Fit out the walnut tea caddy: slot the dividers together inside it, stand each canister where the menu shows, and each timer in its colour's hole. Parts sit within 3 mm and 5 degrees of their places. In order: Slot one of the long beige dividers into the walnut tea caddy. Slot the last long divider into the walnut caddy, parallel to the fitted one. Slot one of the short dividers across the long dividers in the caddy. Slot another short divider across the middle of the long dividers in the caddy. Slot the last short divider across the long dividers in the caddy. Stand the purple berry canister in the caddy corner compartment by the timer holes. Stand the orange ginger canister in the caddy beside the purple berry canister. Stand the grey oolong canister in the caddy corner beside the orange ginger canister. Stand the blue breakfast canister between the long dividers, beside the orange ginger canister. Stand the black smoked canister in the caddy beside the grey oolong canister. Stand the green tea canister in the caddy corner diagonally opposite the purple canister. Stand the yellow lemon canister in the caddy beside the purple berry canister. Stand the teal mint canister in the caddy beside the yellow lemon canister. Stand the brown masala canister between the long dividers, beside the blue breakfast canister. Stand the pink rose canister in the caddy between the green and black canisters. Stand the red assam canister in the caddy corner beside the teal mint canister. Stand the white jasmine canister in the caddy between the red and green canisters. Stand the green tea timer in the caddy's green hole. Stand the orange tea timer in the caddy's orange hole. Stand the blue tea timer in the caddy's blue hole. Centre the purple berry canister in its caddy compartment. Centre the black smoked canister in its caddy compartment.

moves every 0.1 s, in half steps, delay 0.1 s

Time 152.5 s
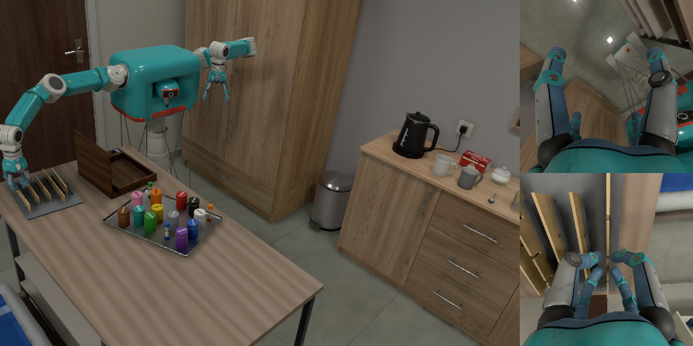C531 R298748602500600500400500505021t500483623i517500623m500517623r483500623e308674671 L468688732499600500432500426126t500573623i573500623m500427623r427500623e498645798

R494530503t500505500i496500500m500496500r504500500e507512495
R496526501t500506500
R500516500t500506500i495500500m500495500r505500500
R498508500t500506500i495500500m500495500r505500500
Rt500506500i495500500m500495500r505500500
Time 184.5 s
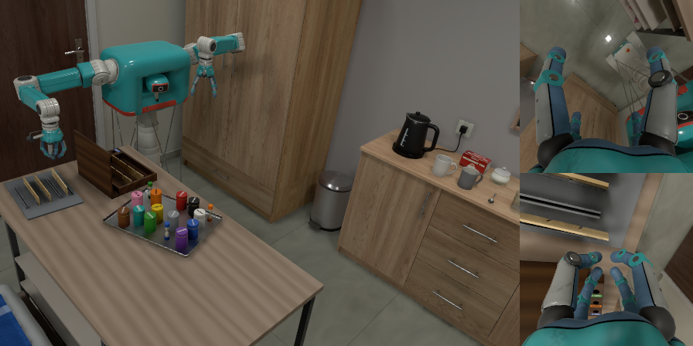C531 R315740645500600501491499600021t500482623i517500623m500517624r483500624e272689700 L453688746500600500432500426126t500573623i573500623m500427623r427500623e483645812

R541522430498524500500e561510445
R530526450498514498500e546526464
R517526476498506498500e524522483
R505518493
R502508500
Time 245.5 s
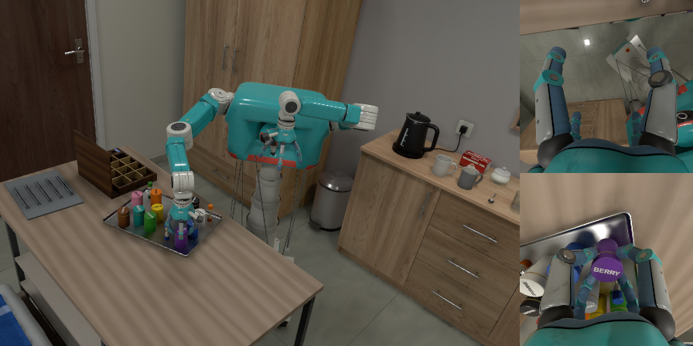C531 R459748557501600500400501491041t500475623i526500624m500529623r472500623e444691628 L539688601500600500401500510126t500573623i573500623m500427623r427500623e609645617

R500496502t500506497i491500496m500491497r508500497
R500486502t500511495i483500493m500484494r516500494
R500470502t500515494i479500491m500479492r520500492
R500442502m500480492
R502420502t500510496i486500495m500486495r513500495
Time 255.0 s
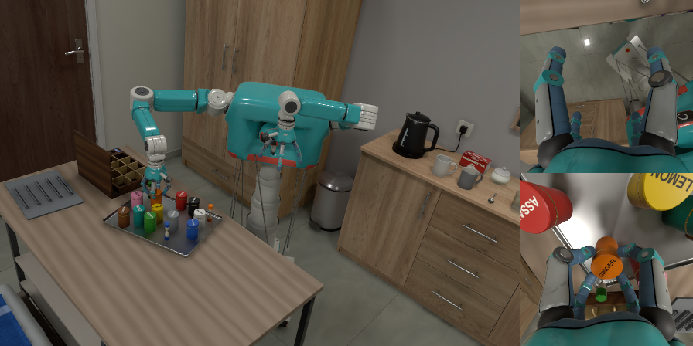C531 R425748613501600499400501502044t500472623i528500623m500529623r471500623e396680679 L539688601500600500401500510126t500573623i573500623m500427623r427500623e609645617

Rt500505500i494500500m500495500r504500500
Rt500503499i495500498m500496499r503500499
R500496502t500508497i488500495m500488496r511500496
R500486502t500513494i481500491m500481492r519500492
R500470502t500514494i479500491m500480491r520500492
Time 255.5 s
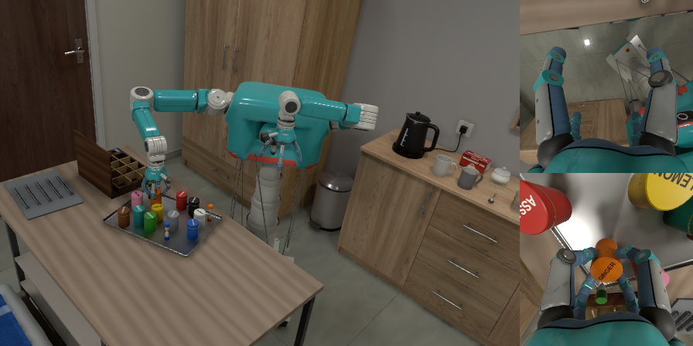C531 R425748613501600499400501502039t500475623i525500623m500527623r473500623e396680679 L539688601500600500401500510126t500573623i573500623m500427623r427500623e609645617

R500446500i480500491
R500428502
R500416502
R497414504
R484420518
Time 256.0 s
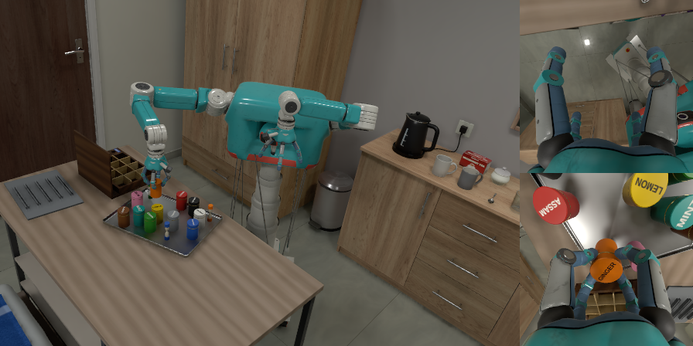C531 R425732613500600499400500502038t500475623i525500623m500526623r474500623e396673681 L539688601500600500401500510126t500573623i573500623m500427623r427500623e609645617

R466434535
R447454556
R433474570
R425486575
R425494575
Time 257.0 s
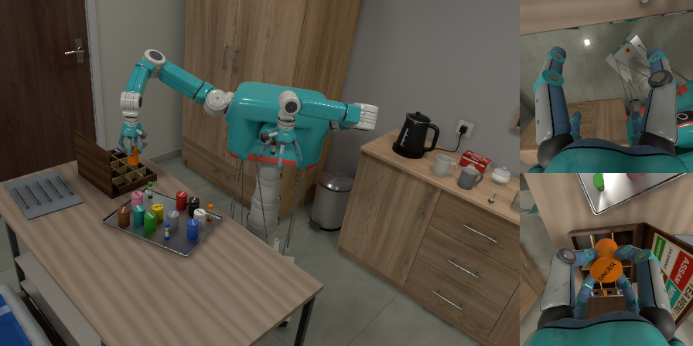C531 R392719645500600499400500502038t500475623i525500623m500526623r474500623e402648717 L539688602500600500401500510126t500573623i573500623m500427623r427500623e609645617

R425496575
R424496577
R426498577
R427506574
R429514570
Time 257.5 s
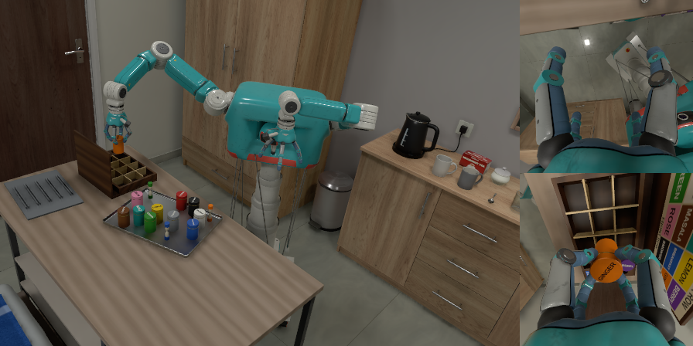C531 R371720665500600499400500502038t500475623i525500623m500526623r474500623e407644725 L539688602500600500401500510126t500573623i573500623m500427623r427500623e609645617

R443528556
R461540540
R481536521
R495524507
R502514500
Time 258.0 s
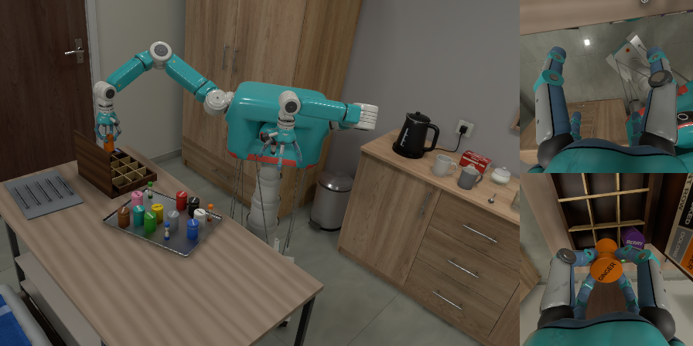C531 R360728676500600499400500502038t500475623i525500623m500526623r474500623e406645725 L539688602500600500401500510126t500573623i573500623m500427623r427500623e609645617

R502506500
hold
hold
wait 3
R498508500
R498520500498500498500
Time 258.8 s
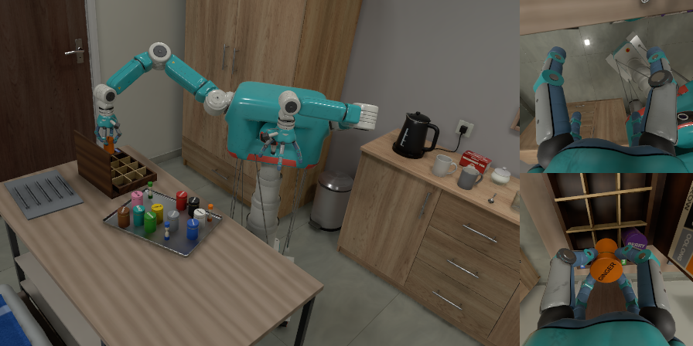C531 R360730676500600499400500502038t500475623i525500623m500526623r474500623e405646724 L539688602500600500401500510126t500573623i573500623m500427623r427500623e609645617

R498540500
R500554500
R500562502
R500558502t500510496i485500494m499485494r514500495
R500540502t500504499i495500499m500495499r505500499
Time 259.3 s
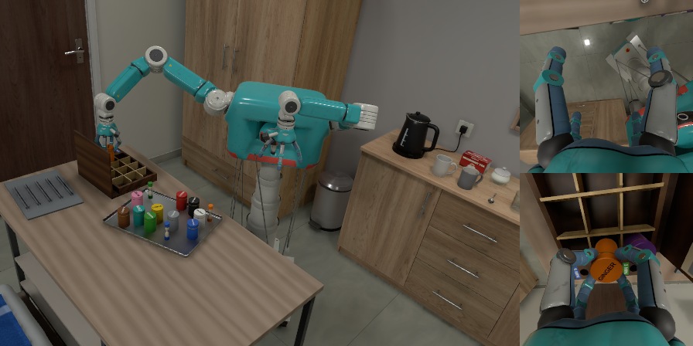C531 R360743676501600498400501502038t500475623i525500623m500526623r474500623e402650719 L539688602500600500401500510126t500573623i573500623m500427623r427500623e609645617

R500522502t500499500i501500500m500501500r499500500
R500508502t500498500i502500500m500502500r498500500
Rt500497500i503500500m500503500r497500500
Rt500496500i504500500m500504500r496500500
Rt500495500i505500500m500504500r495500500
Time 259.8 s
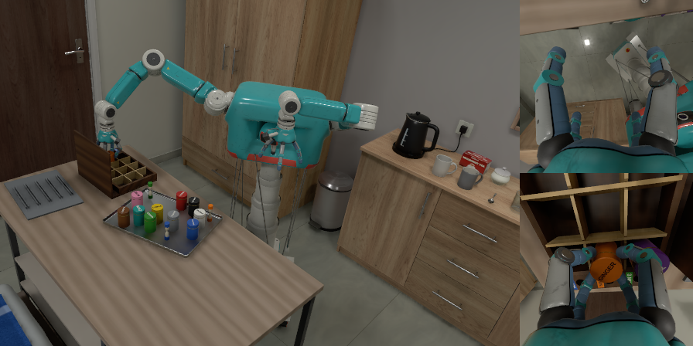C531 R360748676501600498400501502045t500471623i528500624m500530623r470500623e401651718 L539688602500600500401500510126t500573623i573500623m500427623r427500623e609645617

Rr498500500
Rr499500500
R500498500
hold
R502498500
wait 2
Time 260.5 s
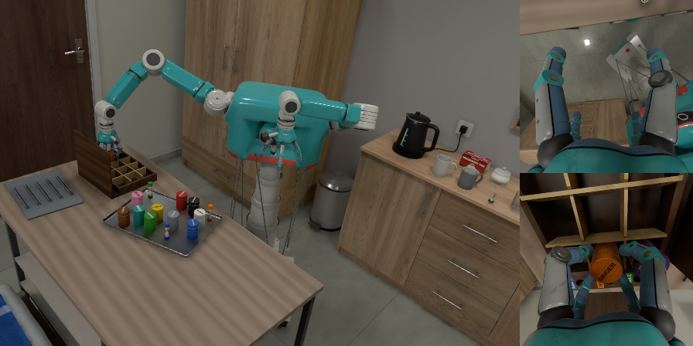C531 R360748675501600498400501502052t500468623i532500624m500532623r468500623e401652718 L539688602500600500401500510126t500573623i573500623m500427623r427500623e609645617

hold
R500486500
R500472500t500499500i501500500m500501500r499500500
R500454502
R504440497
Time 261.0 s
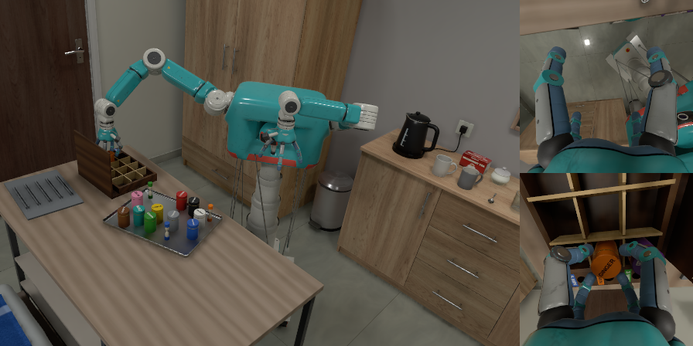C531 R360743675501600498400501502053t500467623i533500624m500533623r467500623e402650720 L539688602500600500401500510126t500573623i573500623m500427623r427500623e609645617

R516440484
R534446465500498500500
R551464443500496500500e500500502
R565478429500496500500
R570490422500496500500
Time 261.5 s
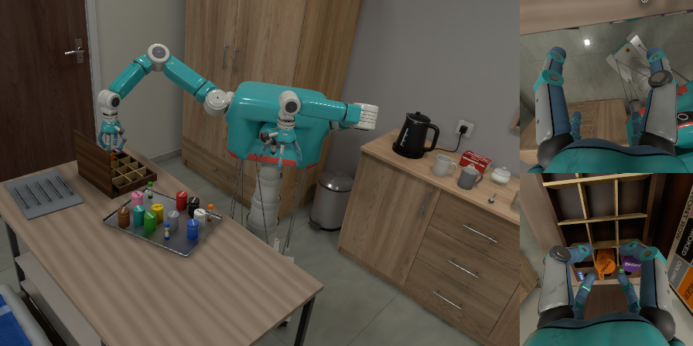C531 R370732664501600498400501500053t500467623i533500624m500533623r467500623e404647722 L539688602500600500401500510126t500573623i573500623m500427623r427500623e609645617

R571496424
R572500422500496500500
R574500421500496500500
R572498422500496498500
R570498422500496498500
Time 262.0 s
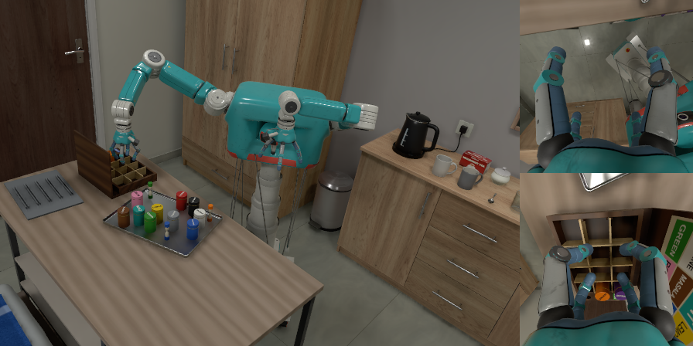C531 R390732643501600499400501496053t500467623i533500624m500533623r467500623e399653712 L539688602500600500401500510126t500573623i573500623m500427623r427500623e609645617

R570498422500496500500
R572498422500496500500
R572498422500496500500
R572498422500496500500
R572498422500496500500
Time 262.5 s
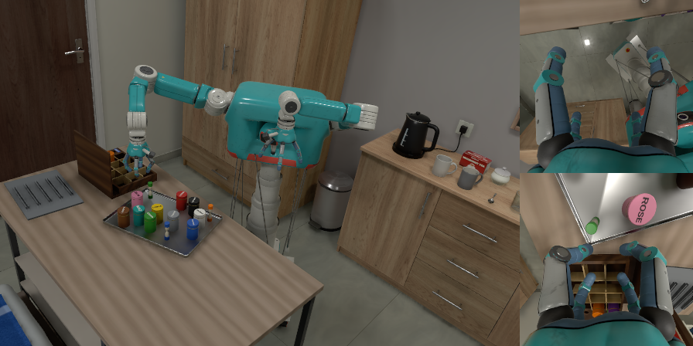C531 R409732622501600499400501493053t500467623i533500624m500533623r467500623e395666693 L539688602500600500401500510126t500573623i573500623m500427623r427500623e609645617

R573498424500496500500e510538412
R573498424e518532411
R572498422498496500500e526526410
R572498422500496500500e532526411
R572498422500496500500
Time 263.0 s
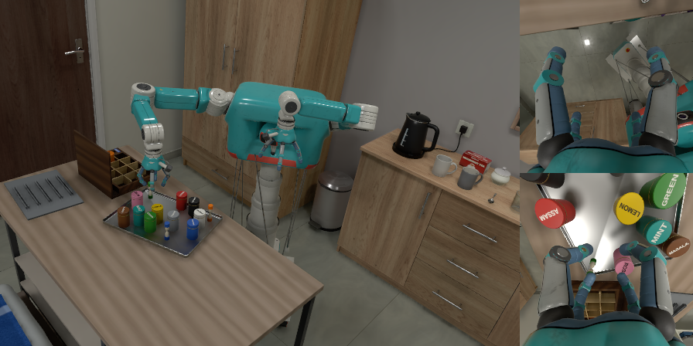C531 R428732600501600500401501489053t500467623i533500624m500533623r467500623e401674668 L539688601500600500401500510126t500573623i573500623m500427623r427500623e609645617

R573500424500496500500
R571506426498496502500
R562516433498496500500
R551526447
R532528467
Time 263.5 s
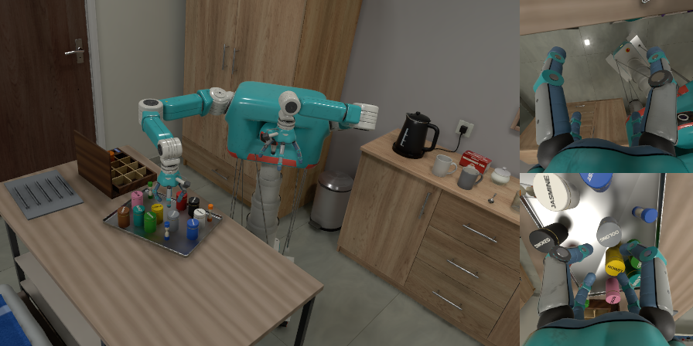C531 R446735582501600500401501486053t500467623i533500624m500533623r467500623e414681648 L539688601500600500401500510126t500573623i573500623m500427623r427500623e609645617

R514522486
R502512498
R500504502
hold
hold
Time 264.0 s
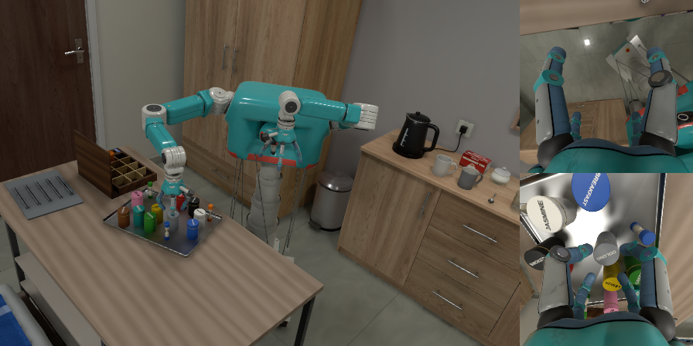C531 R448739579501600499401501486053t500467623i533500624m500533623r467500623e416683646 L539688601500600500401500510126t500573623i573500623m500427623r427500623e609645617

hold
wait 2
R502506502
R502518500
R502530500
R500536502t500505500i495500500m500496500r504500500
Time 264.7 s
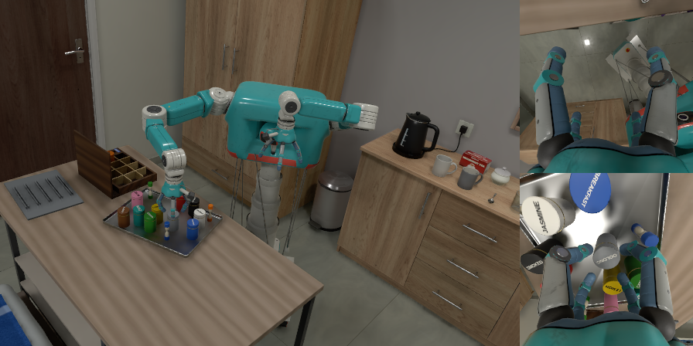C531 R448743579501600499401501486053t500467623i533500624m500533623r467500623e417685646 L539688601500600500401500510126t500573623i573500623m500427623r427500623e609645617

R500530502i494500500m500495500r505500500
R500520502t500506500i494500500m500495500
R500508502t500506500i494500500m500495500r505500500
Rt500506500i494500500m500495500r505500500
Rt500501500i496500500m500497500r502500500
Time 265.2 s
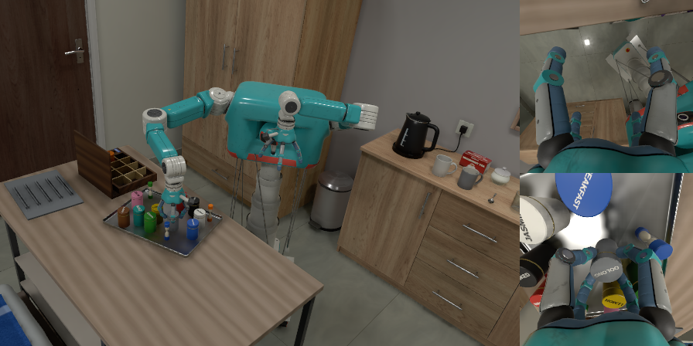C531 R448748579501600499401501486041t500474624i526500624m500528624r472500623e417687646 L539688601500600500401500510126t500573623i573500623m500427623r427500623e609645617

Rt500505497i491500496m500492497r507500497
R500496502t500511495i484500493m500484494r515500494
R500486502t500515494i479500490m500479491r521500491
R500468502
R500442500r520500492
R500422500
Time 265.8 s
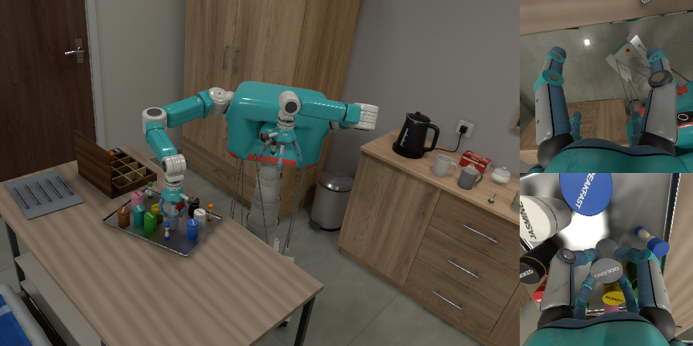C531 R448744579501600499401501486038t500476623i524500623m500527623r473500623e417684646 L539688601500600500401500510126t500573623i573500623m500427623r427500623e609645617

R500412502
R497410508
R482420529
R463436553500502502500
R447460574500504500500
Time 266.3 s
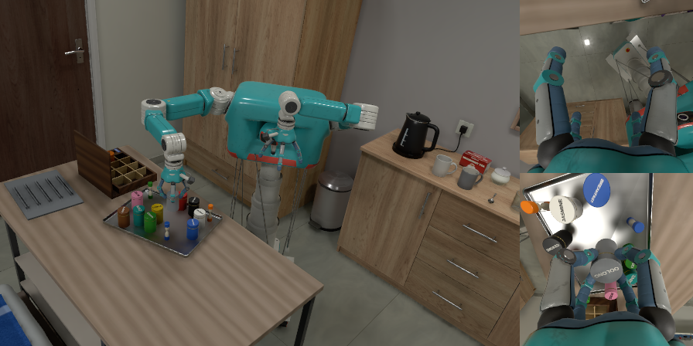C531 R445723583501600499401500486038t500476623i524500623m500527623r473500623e412675651 L539688601500600500401500510126t500573623i573500623m500427623r427500623e609645617

R439478585502504500500
R436490591502504500500
R436496591500504500500
R436498591500504500500
R436496591500504500500
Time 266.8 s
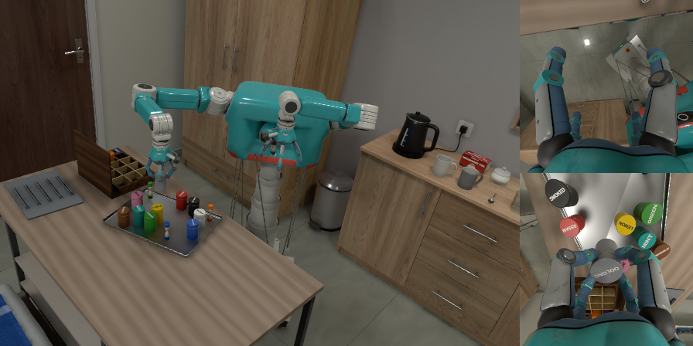C531 R429720606500600499400500490038t500476623i524500623m500527623r473500623e398669676 L539688601500600500401500510126t500573623i573500623m500427623r427500623e609645617

R438496591502504500500
R436496591502504500500
R435496589500504500500
R436496591500504500500
R436496591500504500500
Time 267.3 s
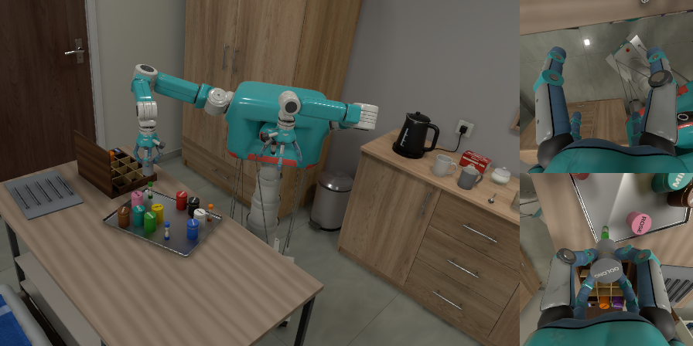C531 R411720630500600499400500494038t500476623i524500623m500527623r473500623e397657704 L539688601500600500401500510126t500573623i573500623m500427623r427500623e609645617

R436496591500504500500e528456589
R436496591t500513495i481501492m499480491r520501492
R436496591500504500500
R436496591
R436498591502504500500
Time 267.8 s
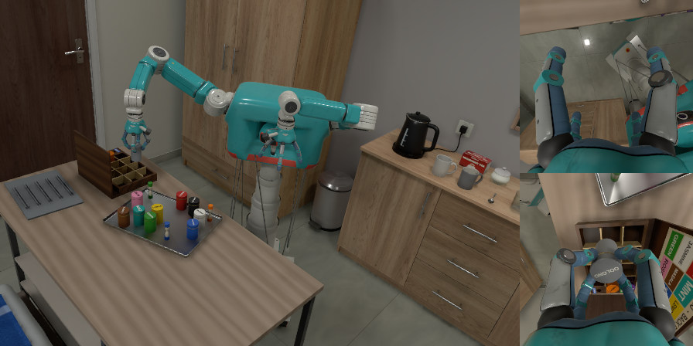C531 R394719654500600499400500497038t500475623i524500623m500526623r473500623e406646725 L539688602500600500401500510126t500573623i573500623m500427623r427500623e609645617

R435498589502504500500
R435498589500504500500i481501491m499480491r520501491
R436502591500504502500i481501491m499480491r520501491e524494541
R439510587500504502500i481501492m499480492r520501492
R449528571i481501492m499480492r520501492
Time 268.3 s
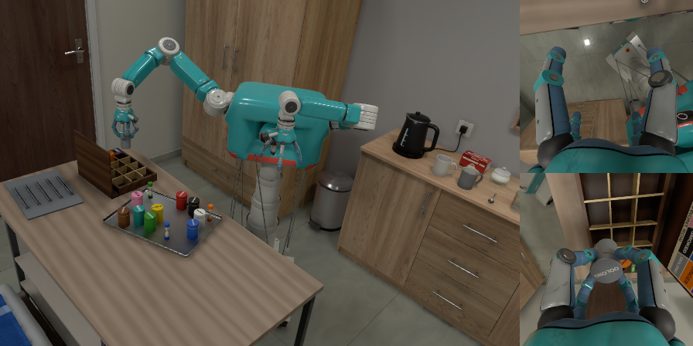C531 R376720678500600499400500501038t500475623i524500623m500526623r473500623e413642737 L539688602500600500401500510126t500573623i573500623m500427623r427500623e609645617

R462540551i481501492m498480492r520501492
R481538527i481501492m498480491r520501492
R495526509i481501492m498480491r520501492
R500514502i481501492m498480491r520501492
R500506500i481501492m498480491r520501492
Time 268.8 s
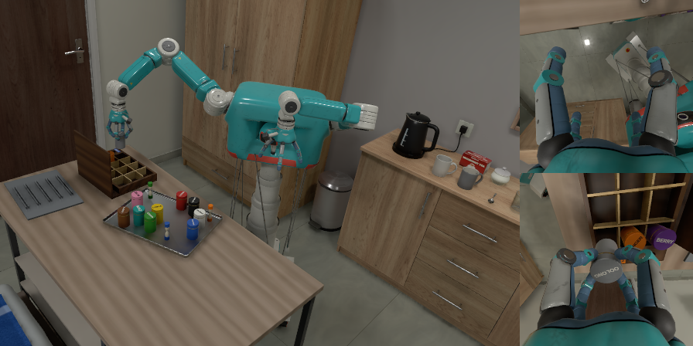C531 R370729687500600499400500502038t500475623i524500623m500526623r473500623e413644737 L539688602500600500401500510126t500573623i573500623m500427623r427500623e609645617

Ri481501492m498480492r520501492
Ri481501492m498480492r520501492
Ri481501492m498480491r520501492
Ri481501492m498480491r520501492
Ri481501492m498480491r520501492
Ri481501492m498480491r520501492
Ri481501492m498480491r520501491
Ri481501492m498480491r520501491
R500500500i481501492m498480491r520501491
R500508500500500498500i481501492m498480491r520501492
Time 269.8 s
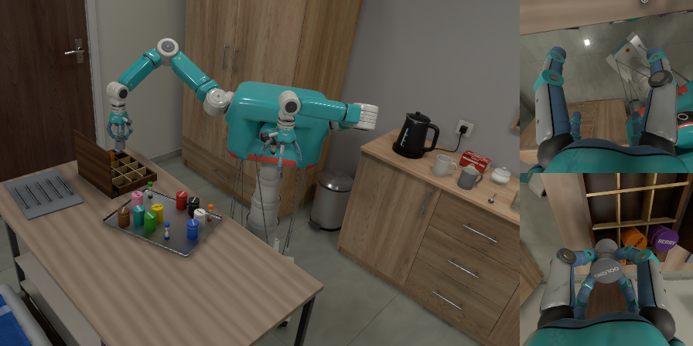C531 R370730687500600500400500502038t500475623i524500623m500526623r473500623e412644736 L539688602500600500401500510126t500573623i573500623m500427623r427500623e609645617

R500520500i481501492m498480491r520501492
R500538500500500498500i481501492m498480491r520501492
R502554500i481501492m498480491r520501491
R500560500i481501492m498480491r520501491
R500558502t500510496i486501494m498485494r515501494
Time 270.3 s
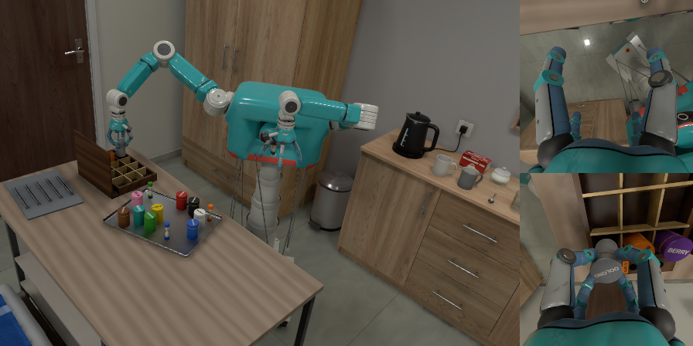C531 R370742686501600500400501502038t500475623i524500623m500526623r473500623e408646732 L539688602500600500401500510126t500573623i573500623m500427623r427500623e609645617

R500542502t500503499i495500499m499495499r505500499
R500524502t500499500i501500500m500501500r499500500
R500508502t500498500i502500500m500502500r498500500
Rt500497500i503500500m500503500r497500500
Rt500496500i504500500m500504500r496500500
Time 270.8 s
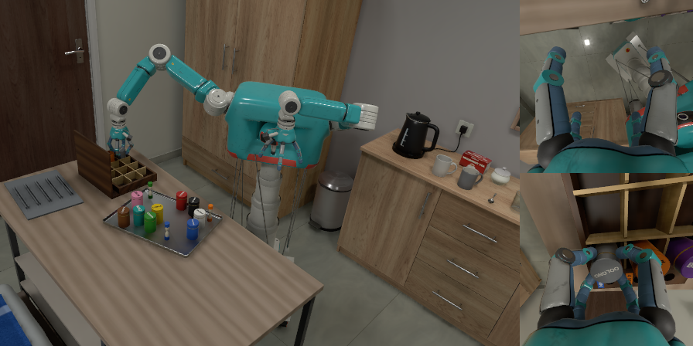C531 R370748686501600500400501502043t500473623i527500623m500529623r471500623e406648729 L539688602500600500401500510126t500573623i573500623m500427623r427500623e609645617

Rt500495500i505500500m500504500r496500500
Rm500502500r498500500
R500494500
R500484500
R500470500t500499500i502500500m500501500r499500500
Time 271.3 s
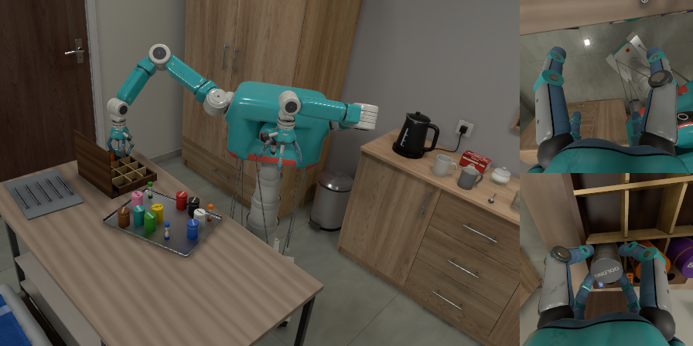C531 R370747686501600500400501502051t500468623i532500623m500532623r468500623e406648729 L539688602500600500401500510126t500573623i573500623m500427623r427500623e609645617

R502452500
R505438495t500499500e520490528
R521438477500498500500
R540448454500496500500
R557466432500494500500
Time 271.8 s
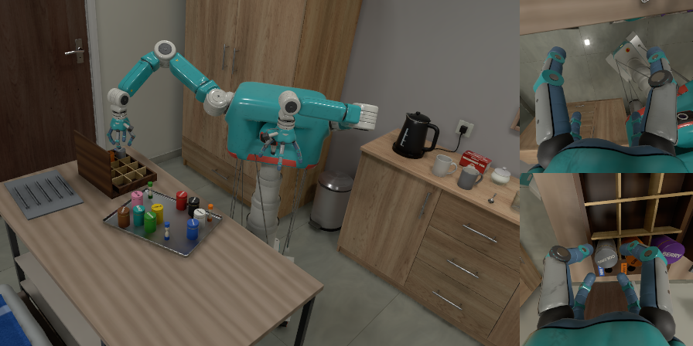C531 R374734681501600499400501500053t500467623i533500623m500533623r467500623e410645734 L539688602500600500401500510126t500573623i573500623m500427623r427500623e609645617

R568482418500494500500
R571494414500494500500
R571498416500494500500
R571500414500492500500
R573498414500492500500
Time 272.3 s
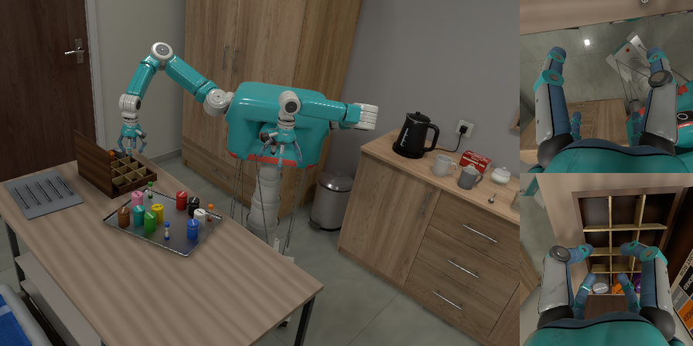C531 R393732659500600500400500494053t500467623i533500623m500533623r467500623e405648724 L539688602500600500401500510126t500573623i573500623m500427623r427500623e609645617

R573498414498494498500
R571498414498494498500
R571498416500494500500
R571498416500492500500
R571498414500492500500
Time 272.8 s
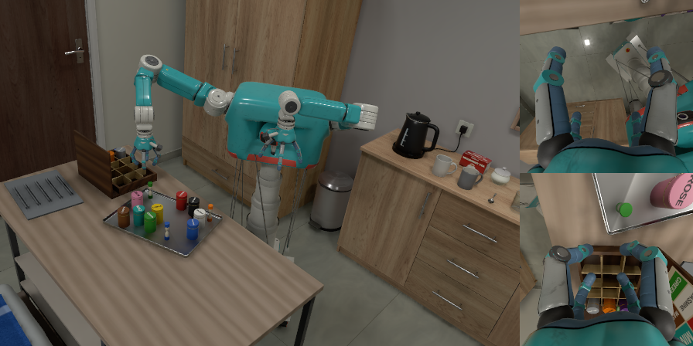C531 R412732636501600500401501487053t500467623i533500623m500533623r467500623e397658704 L539688602500600500401500510126t500573623i573500623m500427623r427500623e609645617

R573498414498494500500e493544400
R573498415498494500500e503538399
R571498416500492500500
R571500416500492500500
R571498416500494500500
